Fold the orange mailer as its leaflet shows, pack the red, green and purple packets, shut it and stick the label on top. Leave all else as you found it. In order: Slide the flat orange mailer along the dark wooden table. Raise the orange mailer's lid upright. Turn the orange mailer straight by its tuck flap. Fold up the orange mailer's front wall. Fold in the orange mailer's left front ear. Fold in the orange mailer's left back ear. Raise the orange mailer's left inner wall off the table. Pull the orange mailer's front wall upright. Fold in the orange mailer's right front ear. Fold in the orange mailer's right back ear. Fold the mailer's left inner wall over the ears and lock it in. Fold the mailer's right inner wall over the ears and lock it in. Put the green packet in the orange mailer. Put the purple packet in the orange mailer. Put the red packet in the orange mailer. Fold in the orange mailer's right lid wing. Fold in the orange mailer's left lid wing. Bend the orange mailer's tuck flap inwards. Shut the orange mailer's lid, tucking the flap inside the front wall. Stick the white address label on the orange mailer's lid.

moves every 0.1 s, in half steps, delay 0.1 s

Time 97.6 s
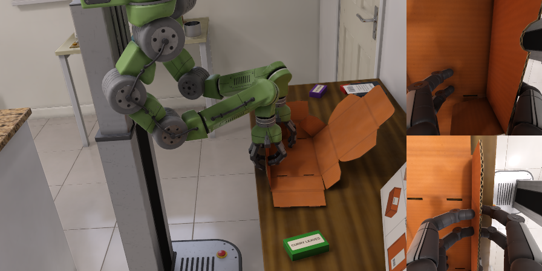C529 R530706557501600499400501505006t518494626i518516643m482508629r482492630e458650530 L542709597498600500401498511076t519548647i518456646m482454646r482549646e474658627

Ri500500499r500515489 L497534501i500496501m500497501
L496534502i500494502
Li500493502m500495502
Li500491502m500494502r500497501
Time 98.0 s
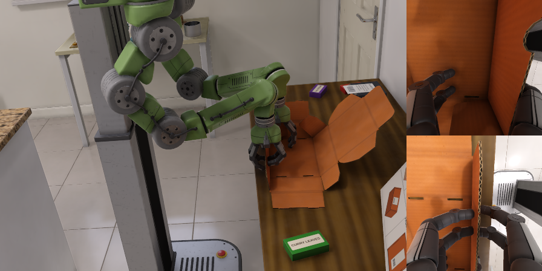C529 R529706557501600499400501505006t518494626i518516642m482507629r482492631e458650530 L543710597500600500401500511076t519549647i518457646m482456646r482550646e473659627

Li500490502m500493502
R504502500500500500500 Li500489502m500492502r500496501
Lt499499500i500488502r500496501
R503500499 Li500487502m500491502r500496501
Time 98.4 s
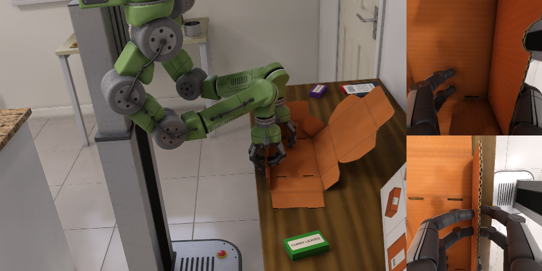C529 R529706557501600499400502506006t518494626i518516642m482507629r482492630e458650530 L543710597501600500401501511076t518548647i518457646m482455646r482548647e473659627

Lt500499500i500486501m500490501
Rm500490494r500513491 Lt500499500i500486501
Rm500496498r500506497 Li500485500m500490501
Rt500499500m500500501r500499500 Li500484500m500489501r500498500
Ri500502500m500501500 Li500483500
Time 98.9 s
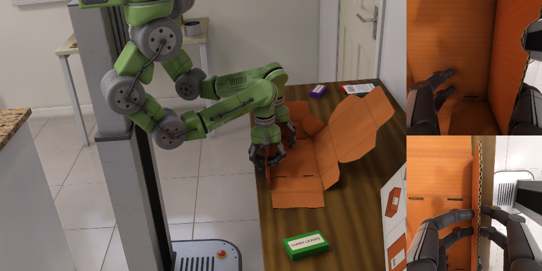C529 R529706557501600499400502506007t518493626i518516642m482508629r482491631e458650530 L542710597502600500401502511076t518547647i518456646m482454647r482547647e473659627

Rt500498500i500503500m500502500r500498500 Lt500501500i500483500m500489501
Rt500497500i500504499m500503499r500498499 Li500483500m500489501r500499500
Rt500495500i500505498m500505499r500495499 Li500482500m500488501
Rt500488504i500508494m500510501r500490500
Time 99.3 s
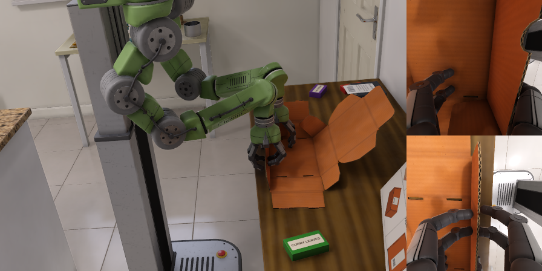C529 R529706557501600499400501505012t518491626i518519641m482510629r482489630e458650530 L542710597502600500401502511077t518548647i518455647m482454647r482547647e473659627

Rt500490503i500505492 Li500481499m500488500r500500499
Rt500494503i500501493 Lm500487500
Ri500498495m500503501r500498500 Li500483499
R505500499i500497497 Li500491499r500500501
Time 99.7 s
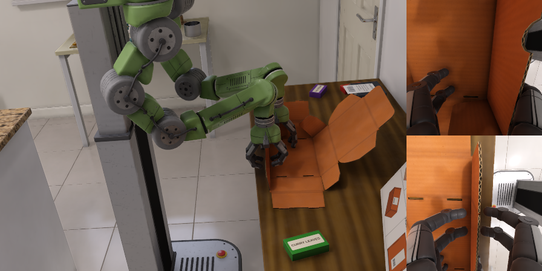C529 R529706557501600499400501505026t518480630i518522633m482519630r482480631e458650530 L542710597502600500401502511094t518549647i518438646m482454646r482548646e473659627

R502498497 Li500507501m500485501
R500500481498502499500 Lt500497500i500504501m500500501r500494501
R500504462498504496500 Lt500492500i500511502m500510500r500487500
R498512442498504496500 Lm500511500
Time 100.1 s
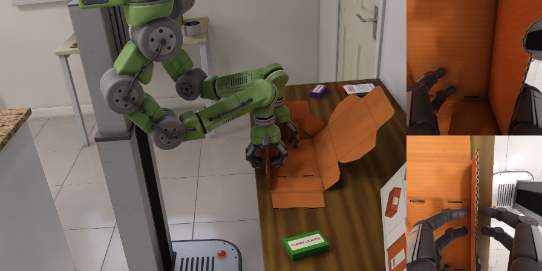C529 R529706553503600498400503507024t518481630i518521631m482519631r482480631e455650529 L543710596502600500401502511090t518546647i518439646m482456645r482546646e473659627

R497514428496504495500 Li500510502r500490500
R494514421
R494512421496502495500 Lt500497500i500510502m500510500r500491500
R496512430494504494500 Lt500493499i500515502m500514495r500487498
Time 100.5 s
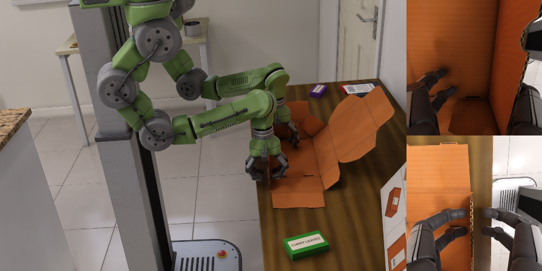C529 R527708537506600497401506509024t518481630i518521631m482519631r482480631e448650530 L543710596502600500401502511086t518543647i518441646m482458645r482543646e473659627

R500510442493504496500 Li500514502r500488498
R523504462 Lt500496499i500512502m500506496r500491498
R552502480499502502500 Lt500499500i500511502m500497499r500495499
R573500500504500505500 Lt500501501i500510503m500494501r500497500
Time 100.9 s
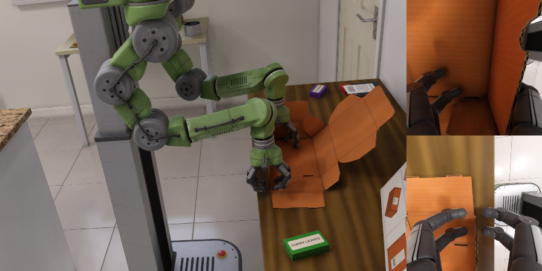C529 R531709529507600495401508510024t518481630i518521631m482520631r482480631e450651531 L543711597501600499401502511086t518540646i518438645m482469640r482540645e473659627

R578500515508500510500 Li500509503r500498501
R573506533507500511500 Lt500502500i500507502m500496500r500499500
R568512546505500508500 Lm500497500
R552514557502500504500 Li500506502r500499500
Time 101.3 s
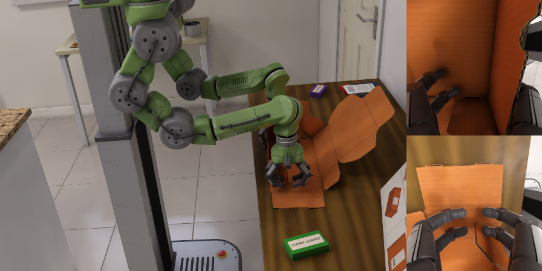C529 R545710535501600499401501511024t518481630i518521631m482521631r482480631e468652532 L543711596501600499401501511087t518542646i518439644m482464641r482542645e473659627

R536510567
R519508573 Lt500501501i500505503
R507504572 Lm500499500r500499500
R503500530
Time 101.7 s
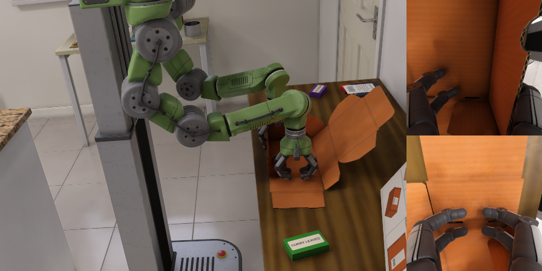C529 R550712549500600499401500510024t518481630i518521631m482520631r482480631e475652534 L543711596501600499401501511087t518542646i518440644m482463641r482542645e473659627

R507494474
R507484427 Li500504502m500499500
R506474410
R504478432
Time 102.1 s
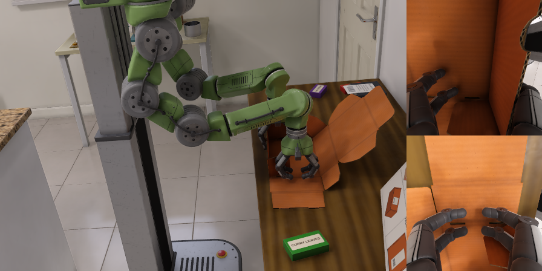C529 R551708538501600500401501511024t518481630i518521631m482520631r482480631e474651532 L543711596501600499401501511087t518542646i518439644m482462641r482543645e473659627

R503492469
hold
hold
hold
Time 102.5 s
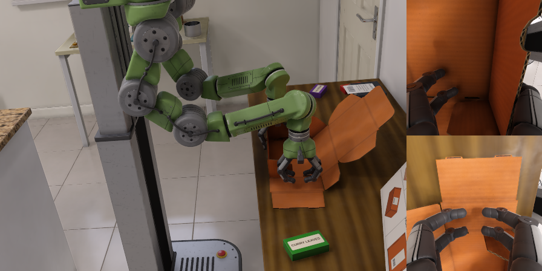C529 R551707534500600500401500511024t518481630i518521631m482520631r482480631e474651532 L543711596501600498401501511087t518542646i518439644m482462641r482543645e473659627

hold
hold
R506504501
R507504500
hold
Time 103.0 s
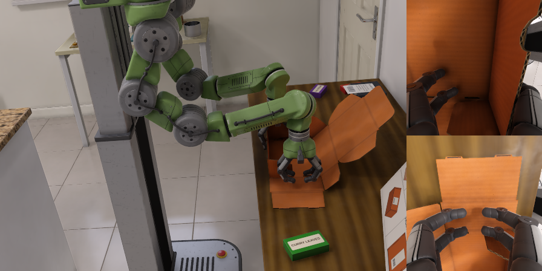C529 R551707534500600499401500511024t518481630i518521631m482520631r482480631e475651532 L543711596501600499401501511087t518542646i518439644m482462641r482543645e473659627

hold
hold
R530472481504500500500
R559446461507500500500
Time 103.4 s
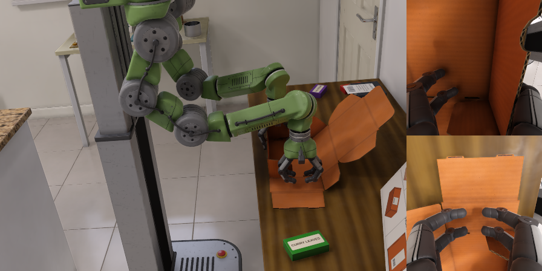C529 R553706533500600500401500511024t518481630i518521631m482520631r482480631e477650532 L543711596501600499401501511087t518542646i518439644m482462641r482543645e473659627

R581438449507500500500
R582454450507500500500
R579470459510500499500
R573492472510500499500
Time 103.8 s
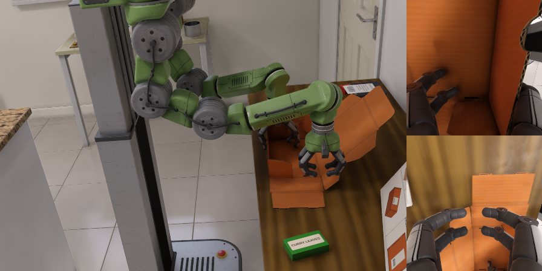C529 R569695524501600507401500511024t518481630i518521631m482520631r482480631e493643528 L543711596501600499401501511087t518542646i518439644m482462641r482543645e473659627

R565530486508500498500
R551564496505500499500
R515576507504500498500e505520499
R478566513e471526506
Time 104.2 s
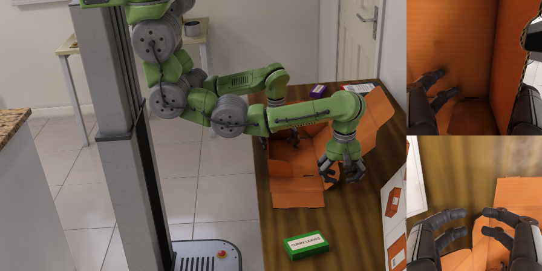C529 R579705522501599512401499510024t518481630i518521631m482520631r482480631e502644526 L543711596501600499401501511087t518543646i518440644m482462641r482543645e473659627

R449542514
R441514513496500500500
R439488519490500501500
R443470528487500502500
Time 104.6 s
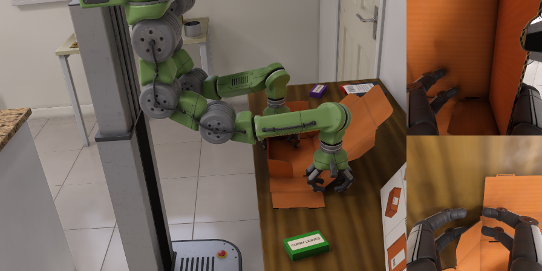C529 R567709525501600509401501510024t518481630i518521631m482520631r482480631e490648528 L543711596501600499401501511087t518543646i518440644m482462641r482543645e473659627

R456460541486500503500
R471458555486500503500
R489468568
R501480575
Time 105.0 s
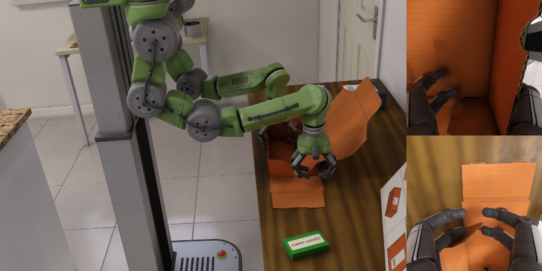C529 R560701535501600500401501511024t518481630i518521631m482520631r482479631e484647532 L543711596501600499401501511087t518543646i518439644m482462641r482543645e473659627

R511500575
R522518567r500501499
R529536553
R529542537
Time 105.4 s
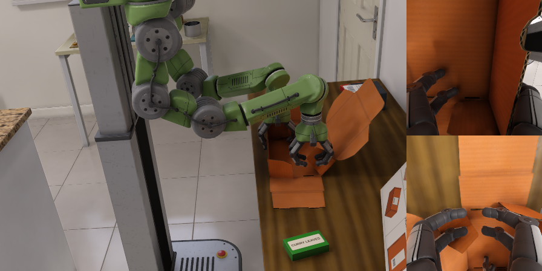C529 R563703548500600500401500511024t518481630i518521631m482520631r482480630e488648536 L543711596501600499401501511087t518543646i518439644m482462641r482543645e473659627

R519530519
R509512505
hold
hold
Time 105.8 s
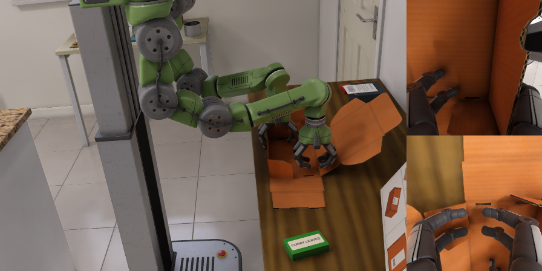C529 R565707551500600500401500511024t518481630i518521631m482520631r482481630e490648537 L543711596501600499401501511087t518543646i518439644m482462641r482543645e473659627

Rr500499501
hold
R505484491t500494501i500505500m500506500r500493501
R511452474t500488502i500511500m500511500r500486500
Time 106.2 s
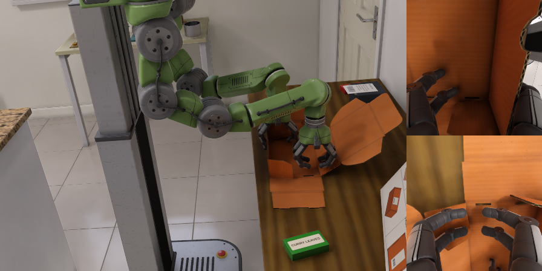C529 R565706550500600500401500510026t518479630i518521631m482521631r482480631e490648537 L543711596501600498401501511087t518543646i518439644m482462641r482543645e473659627

R511424462t500485505i500516506m500516506r500478506
R504412463t500486511i500518514m500518514r500471514
R498426473499506502500t500485514i500513513m500513513r500484514
R494458487499520502500i500510509m500510509
